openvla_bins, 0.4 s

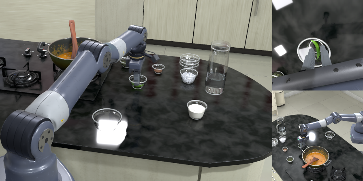R 4 -40 1775, 1 81 59, -19 58 -79, 17. Camera 861, 4 -87 -49

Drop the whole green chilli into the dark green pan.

127 134 134 128 128 128 40
